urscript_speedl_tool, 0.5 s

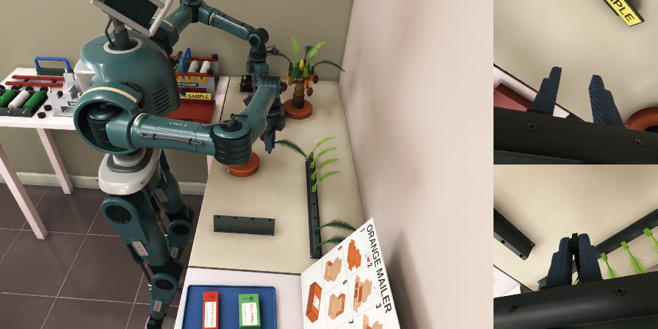R 75 768 958, 4 100 -3, 49 1 87, 10. L 45 812 1392, 0 100 1, 39 1 -92, 35. Base. Camera 1823, 0 66 75, 100 0 0

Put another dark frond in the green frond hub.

speedl(in_tool([0.163, 0.083, -0.099, 0.02, -0.05, 0.56]), a=5) # right
rq_move(255) # right
speedl(in_tool([0.000, 0.000, 0.000, 0.00, 0.00, 0.00]), a=5) # left
rq_move(174) # left
set_base([0.000, 0.000, 0.000])
